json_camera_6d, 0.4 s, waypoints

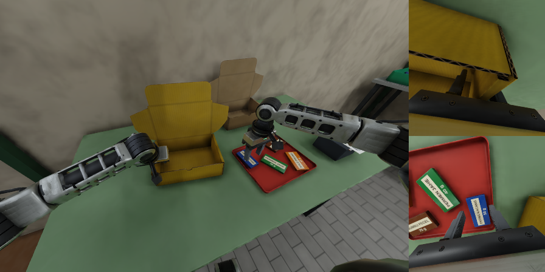R 196 76 553, 0 75 66, -88 32 -36, 54. L -190 105 557, -10 36 93, -98 15 -16, 44. Base. Head -12 41. Camera 1253, 0 -75 -66
{"right": {"position": [0.196, 0.076, 0.553], "rotation": [0.477, 0.577, -0.662, -0.879, 0.315, -0.358], "gripper": 0.054}, "left": {"position": [-0.190, 0.105, 0.557], "rotation": [0.194, 0.920, -0.340, -0.976, 0.147, -0.161], "gripper": 0.044}, "base": [0.000, 0.000, 0.000], "head": [-0.208, 0.720]}

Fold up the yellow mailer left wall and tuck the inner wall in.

{"right": {"position": [0.200, 0.106, 0.568], "rotation": [0.470, 0.579, -0.666, -0.883, 0.310, -0.353], "gripper": 0.054}, "left": {"position": [-0.190, 0.107, 0.557], "rotation": [0.188, 0.923, -0.336, -0.977, 0.142, -0.157], "gripper": 0.044}, "base": [0.000, 0.000, 0.000], "head": [-0.211, 0.720]}
